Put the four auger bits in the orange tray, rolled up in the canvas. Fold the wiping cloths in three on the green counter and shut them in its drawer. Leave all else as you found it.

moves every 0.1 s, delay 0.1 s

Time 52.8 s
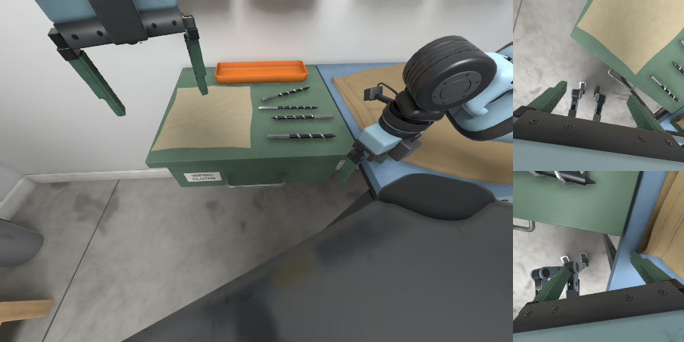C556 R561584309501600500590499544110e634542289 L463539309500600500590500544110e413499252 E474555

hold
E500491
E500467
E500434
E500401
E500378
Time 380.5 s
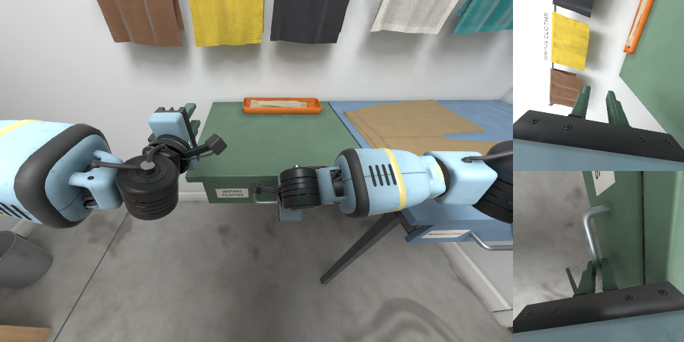C545 R521612327500588547498453588012e594545290 L462547343500500600500600500030e389523278 E500545

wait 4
R499500499
R499500497499502501500
R499500494
R499500490498502501500
R499500485496502501500
R499500478494502501500
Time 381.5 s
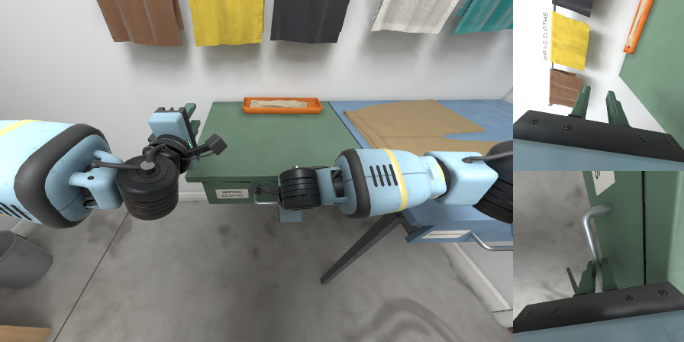C545 R521612326500589546499454589012e594545289 L462548343500501600500600499030e389523277 E500545

R499500472493501501500
R499500469493501501500
R500500472493501501500
R500500473493501501500
R500500472493501501500
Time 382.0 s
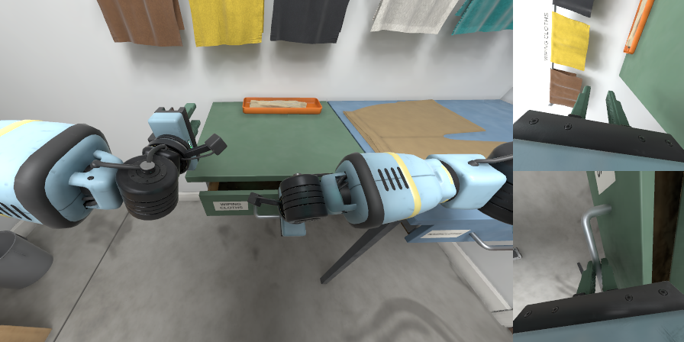C545 R521612313501593537498463593012e594545289 L462547343500500600500600500030e389523278 E500545

R500501471493500501500
R500501471493501501500
R500501471493501501500
R500501472493501501500
R500501473494500501500
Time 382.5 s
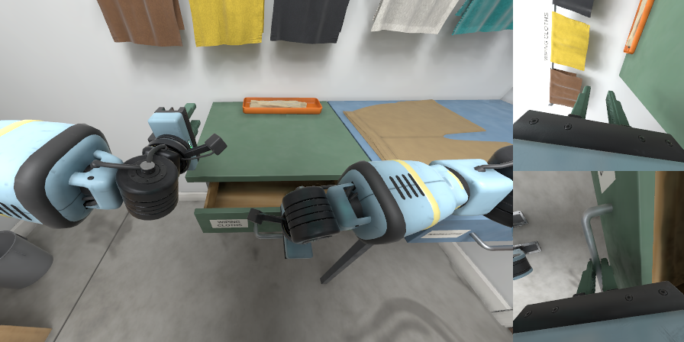C545 R521612299500596526498474596012e595546289 L462547343500500600500600500030e389523278 E500545

R500501474494501501500
R500501476494501500500
R500501479495501500500
R500501483495500501500
R500501488
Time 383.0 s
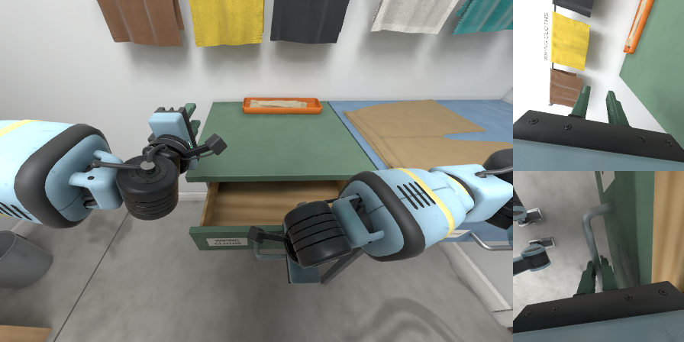C545 R521612286500598517498483598012e595548289 L462547343500500600500600500030e389523278 E500545

R500501492498501501500
R500501494498501500500
hold
R499501499
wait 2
R500501499
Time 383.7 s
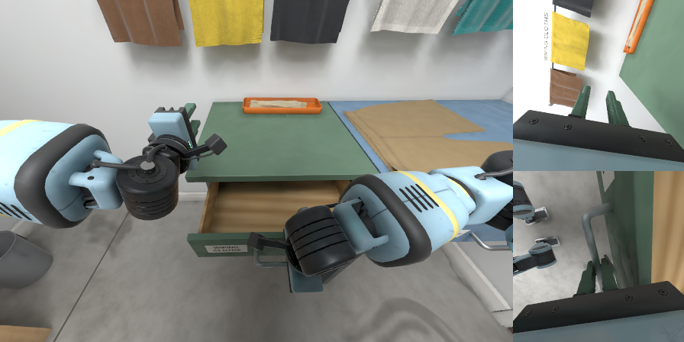C545 R521612283500599514498486599012e595549289 L462547343500500600500600500030e389523278 E500545

R500501496499501501500
R500501494498501501500
R500501494
R500501494498502500500
R500501494498502500500
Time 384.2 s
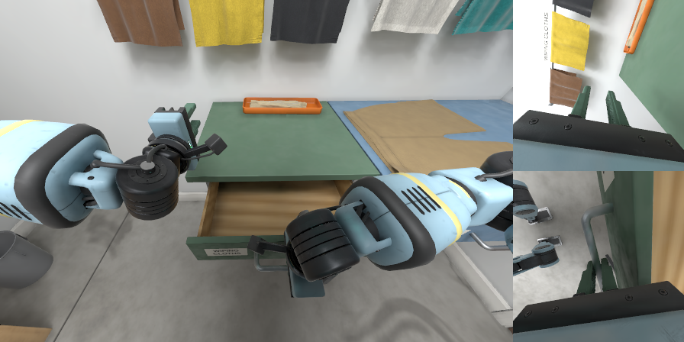C545 R521612280500599513498487599012e595549289 L462547343500500600500600500030e389523278 E500545

R500501494498502501500
R500501494498502501500
R500501493498501501500
R500501493498501501500
R500501493498501500500
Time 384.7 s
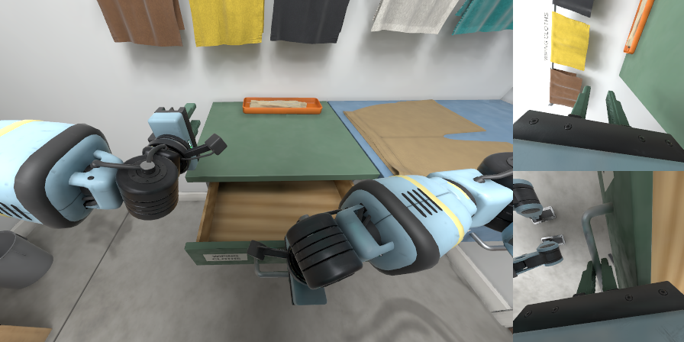C545 R521612277500599511499489599012e595550289 L462547343500500600500600500030e389523278 E500545

R500500494498501500500
R501500494498501500500
R501500494
R501500493498501501500 L500500500
R500501493
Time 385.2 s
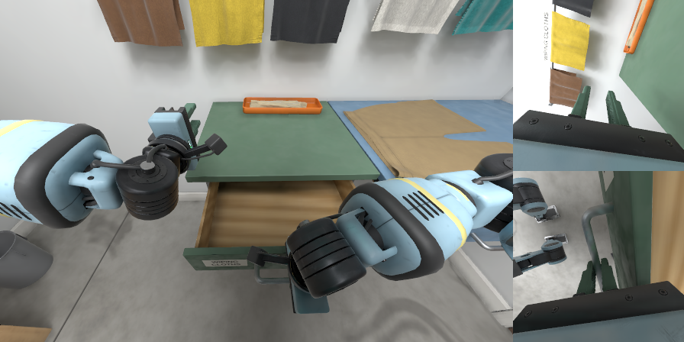C545 R521612274500600508498492600012e594551289 L462547343500500600500600500030e389523278 E500545

R501501493498501500500
R501500493498501500500
R501500494498501500500
R501500494498501500500
R501501493
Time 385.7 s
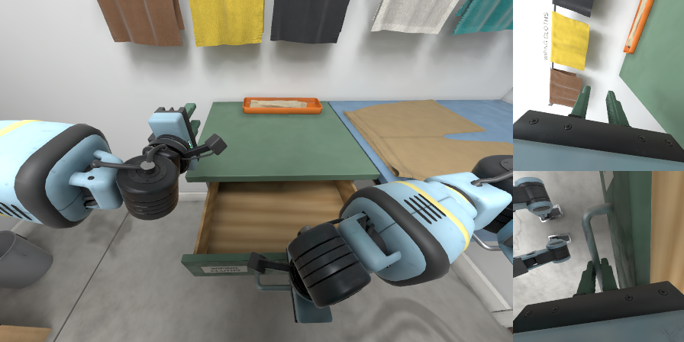C545 R521612271500600506498494600012e594551289 L462547343500500600500600500030e389523278 E500545

R501501493
R501501494498501500500
R501501494
R501500494
R501500493
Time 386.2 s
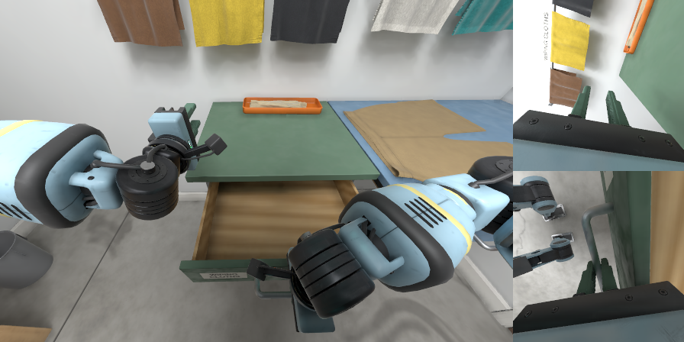C545 R521612267500600504498496600012e593552289 L462547343500500600500600500030e389523278 E500545

R501500493498501500500
R501500493
R501500494
R501500494
R501500493498501500500
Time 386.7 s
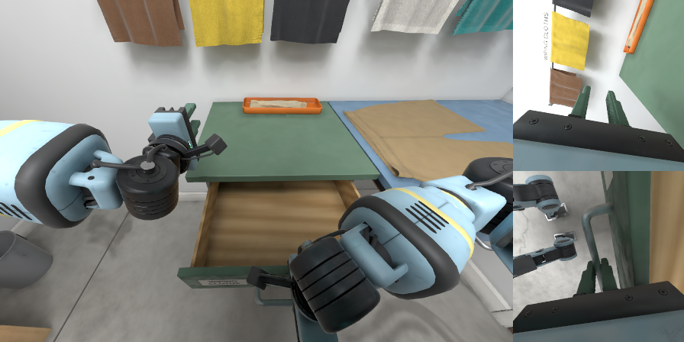C545 R521612264500600503498497600012e592553289 L462547343500500600500600500030e389523278 E500545

R501500494
hold
hold
hold
R501500500500501501510
R501500500500501501520
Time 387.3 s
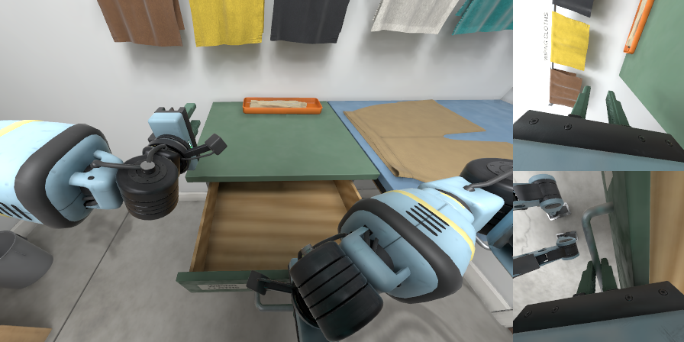C545 R521612263500600502498498600014e592553289 L462547343500500600500600500030e389523278 E500545

R501500501
R500499501500502500500
R500495501499501500500
R500489501
R500482501498500500500
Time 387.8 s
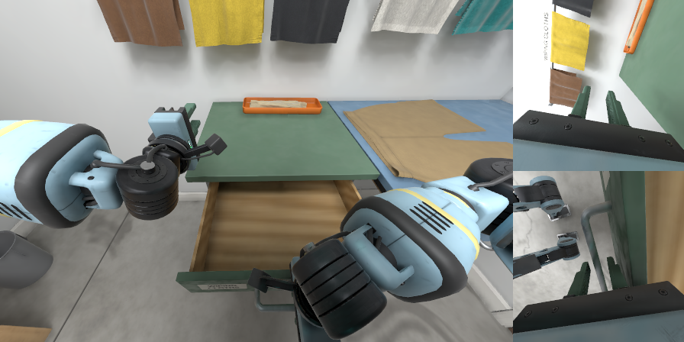C545 R521609263500600501500499600032e593552289 L462547343500500600500600500030e389523278 E500545

R500476500 L500500500501499500500
R500473501499500500500
R501474501499500500500 L500500500500500500500
R502475504500500500500
R502476508502500499500
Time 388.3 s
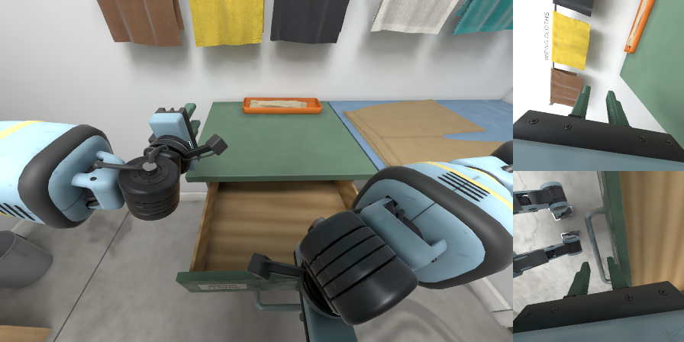C545 R521597263499600499500501600032e593545290 L462547343499500600500600500030e390524278 E500545

R502476514503500499500
R503476518503500500500e508480496
R505477522503500500500 L501500501
R505479524504500500500
R506482526508500500500 L502500501501500500500
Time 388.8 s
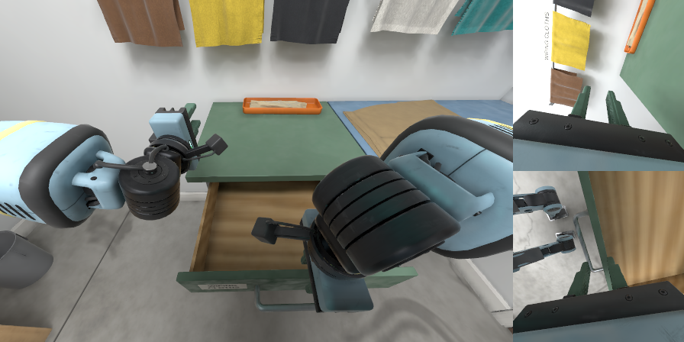C545 R523584274500600505500495600032e598535288 L462548343499500600500600500030e390524278 E500545

R507484528513500500500 L503500501
R509486531516500500500 L506500501502500500500
R511487535517500500500 L509499502
R512488538517500500500 L511500504501500500500
R513488541517501500500e515494490 L513500504502500500500
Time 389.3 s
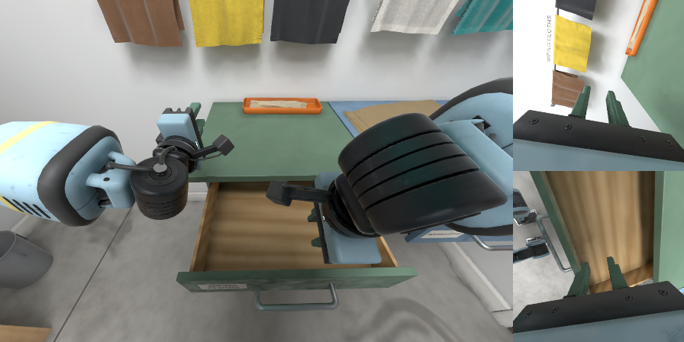C545 R528577289500596529500471596032e602531285 L465547344499497600500600503030e392524280 E500545

R514488542517501500500e516495489 L515500504
R514488541516500500500 L516499505502500500500
R514489541516500500500 L517499506
R514489540517500500500 L517500506501500500500
R514488537517500501500 L517500505502500500500e519499509
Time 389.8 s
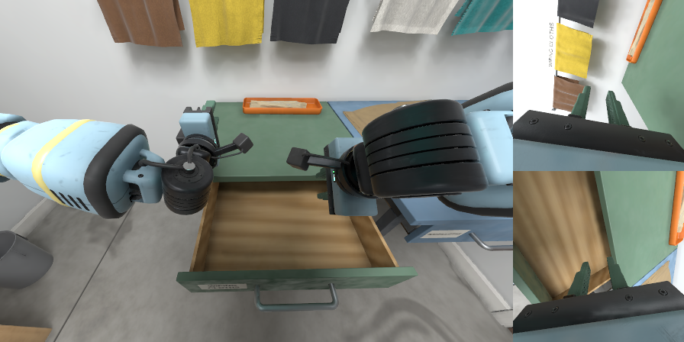C545 R537570314500581559500441581032e612530278 L474547347499494600500600506030e402526286 E500545

R513488533517500501500 L517500505
R513487530517500500500 L516499505502500500500
R512486529517500500500e510501491 L514500505
R512486528517500500500 L513500504502500500500
R513484527517500501500 L513499504503500500500
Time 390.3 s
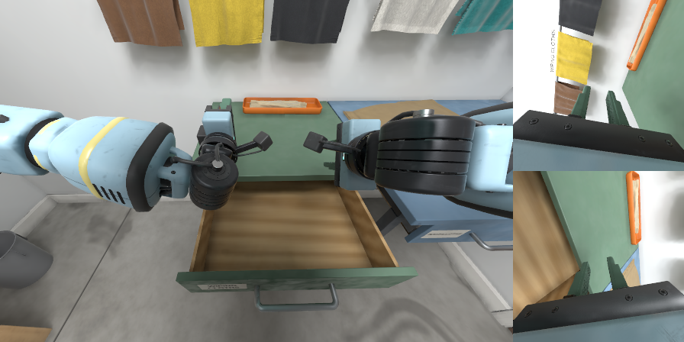C545 R543563329500561579500421561032e617532274 L482547350499491600500600509030e409526289 E500545

R514485526517500501500 L514499504503500500500
R513484526517500500500 L514499504503500500500
R512485525517501500500 L513499504503500500500
R512485524517501500500 L512499504503500500500
R511486521517500501500 L512499504503500500500e513500503
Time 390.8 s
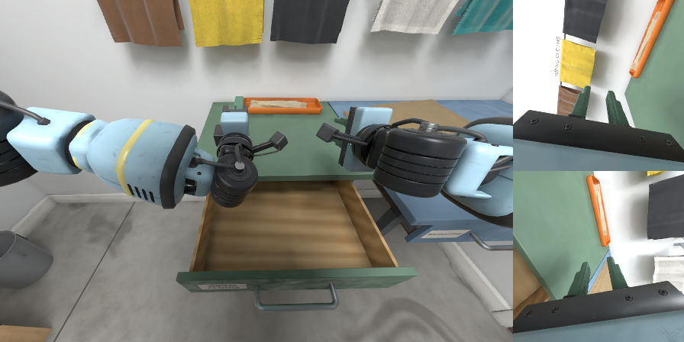C545 R550555343501534594500406534032e622536270 L489546352499485599500599515030e417528291 E500545

R510487519517500501500 L513499504503500500500e515500503
R508489518517500500500 L513499504503500500500e515502503
R506490516517500500500 L512499505503500500500e512501502
R505491514516500500500 L512499505
R504491512514500500500 L512499504503500500500
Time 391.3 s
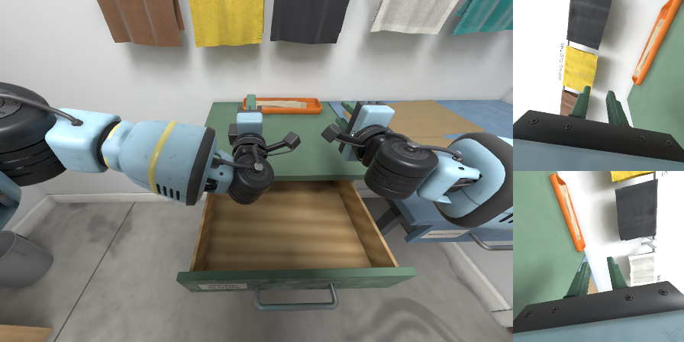C545 R555550354500501600500400501032e624543269 L496546355499480598500598520030e425530293 E500545

R504495511513500500500 L513500504503500500500
R503494510514500501500 L513499504503500500503
R503494509514500501500 L513498504503500500500
R501495507512500500500 L512499504
R500497503508500500500 L507499503501500500500
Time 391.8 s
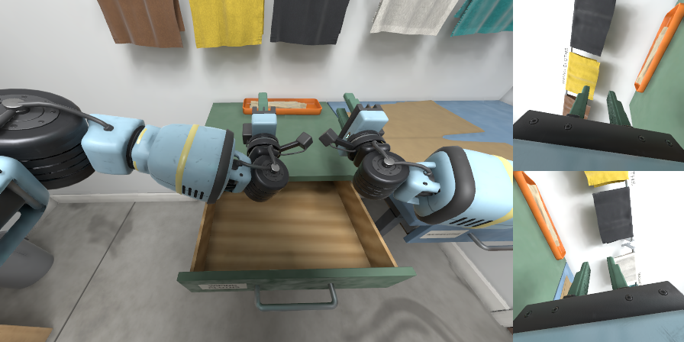C545 R556547359500477597500403477032e623549270 L503546357499475597500597525033e432532294 E500545

hold
hold
hold
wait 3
B504499500
B515497500
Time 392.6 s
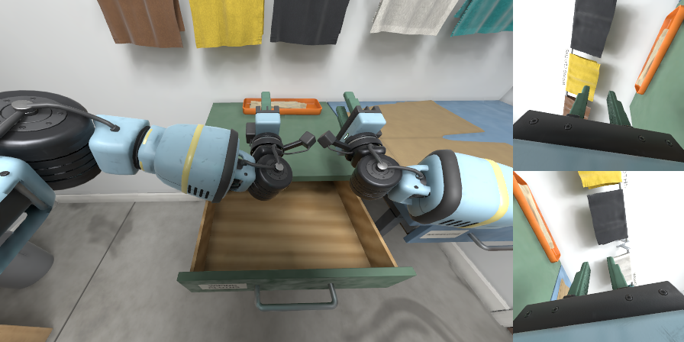C545 R556546359500474597500403474032e622550270 L504546358499474597500597526033e433532295 E500545

B529494500
R501503504 L501503504500500500500 B543490499
R501503504 B552488499
B556487499
B556487499
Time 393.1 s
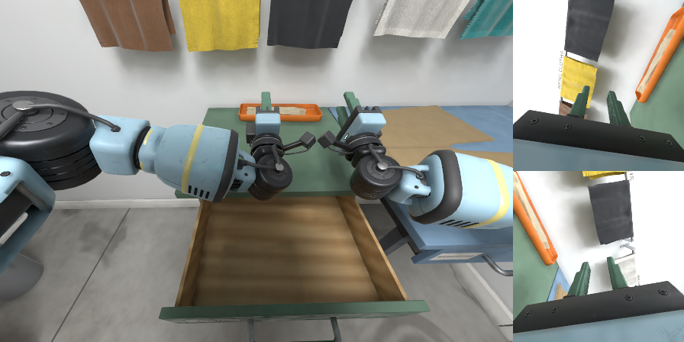C545 R557547359500474597500403474032e622550270 L504546358499474597500597526033e433532294 E500545

B551489499
B540491500
B526494500
L499497496 B511497500
hold
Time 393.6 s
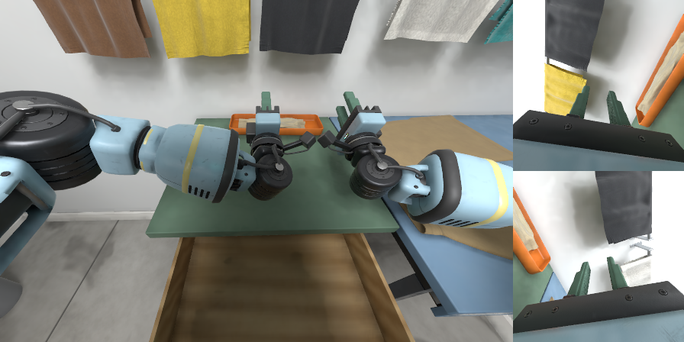C545 R556547359500475597500403475032e622550269 L504546358499474597500597526033e433532294 E500545

hold
hold
hold
hold
hold
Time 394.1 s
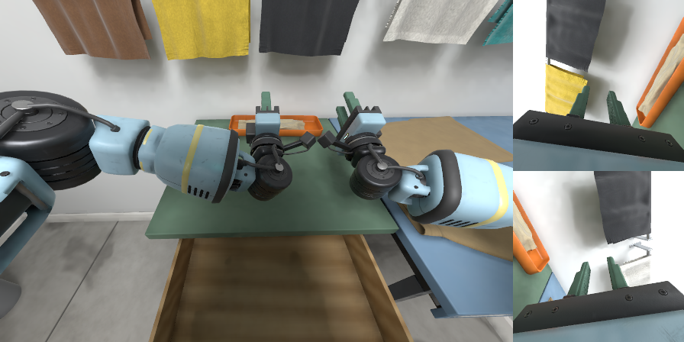C545 R556547359500474597500403474032e622550270 L504546358499474597500597526033e433532294 E500545

R500496508503500500500 L500496508502500500500
R500492517505500500500 L500492517505500500500
R500490521506500500500 L500490521506500500500
R500490521506500500500 L500490521506500500500
R500490520506500500500 L500489520506500500500
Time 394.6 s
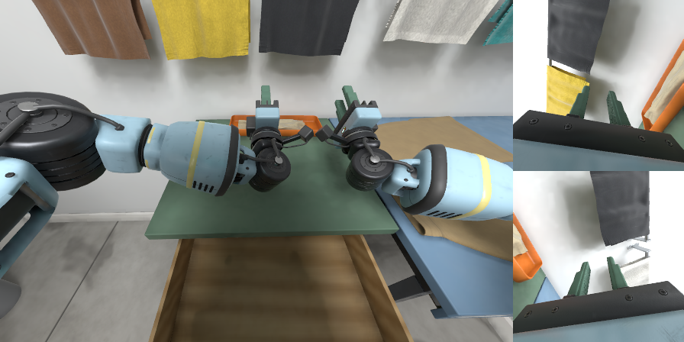C545 R557544365500469595500405469032e620551272 L503543363499469595500595531033e434533294 E500545

R499490520506499500500e490499510 L500490520506500500500e508500499
R500490520506500500500e489498510 L500490520506500500500e509499500
R500490520506500500500e488499510 L500489520506500500500e509501500
R500490519506500501500 L500490520506500500500e510504500
R500491520506500500500 L500491520506501500500e511503500
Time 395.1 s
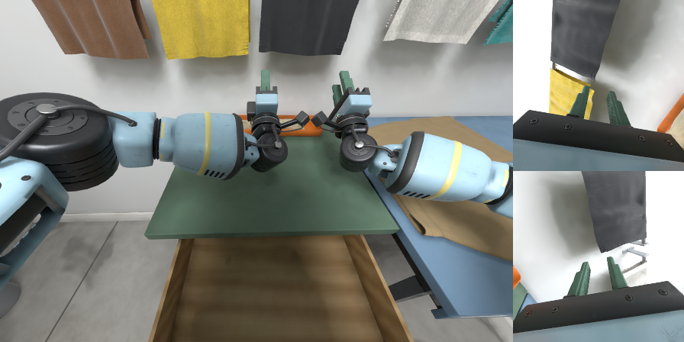C545 R557538377500457590500410457032e613551278 L503536375499457590500590543033e440534295 E500545

R500491520506500500500 L500491520505501500500e511504500
R500490520506500500500 L500489520505500500500e514505500
R500491520506500500500 L499490520506500500500
R500491519505500500500 L500491519506500500500
R500495512503499500500 L500495512
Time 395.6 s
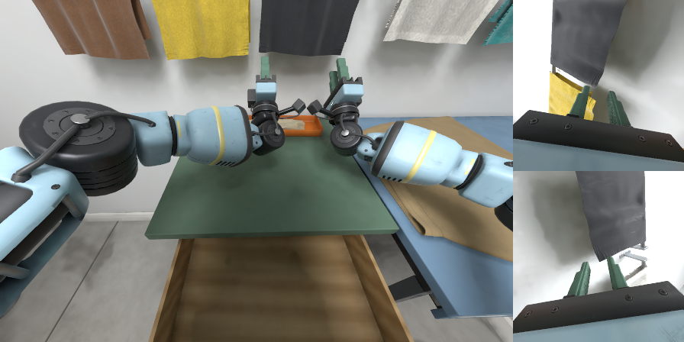C545 R557533388500447585500415447032e604551284 L503531386499447585500585553033e447537294 E500545

hold
hold
hold
R501498505 L499497505
R501495510 L499494509
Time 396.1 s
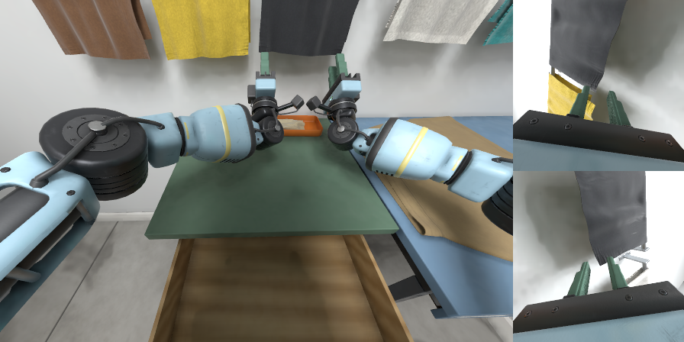C545 R557532390499445584501416445032e603551284 L503530388499446584500584554033e448537294 E500545

R501493512500501500500 L500492509
R501494510 L500493508
R501494508 L500493507
R500494507 L500493505
R500493505 L500492504
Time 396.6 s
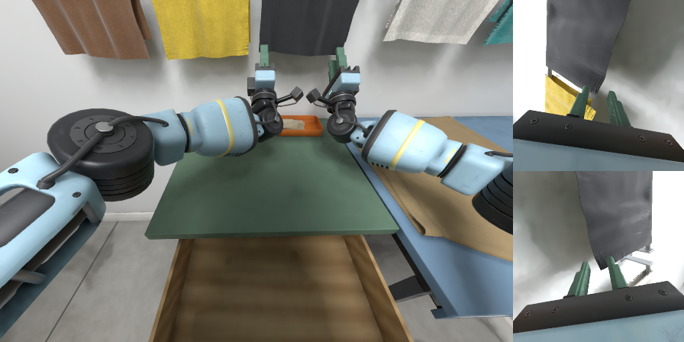C545 R558529395500446584500416446032e600550286 L503527393499446584500584554033e451537294 E500545

R500493503 L500493503
R500493502 L500493502
R500494502 L500493502
R500493502 L500493502
R500493501 L500494501
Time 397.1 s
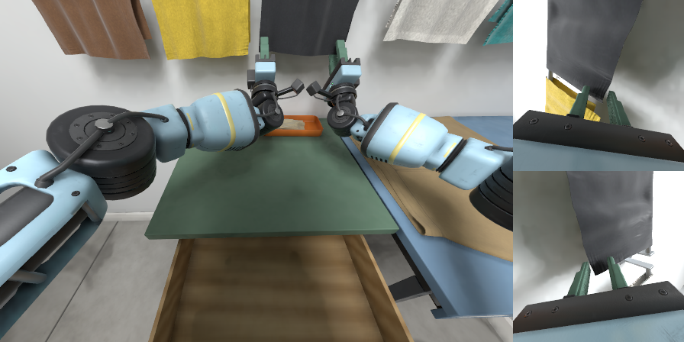C545 R557525397500446584500416446032e599548287 L503523394499446584500584554033e452536293 E500545

hold
L500498500500500500497
L500500500500500500509
hold
hold
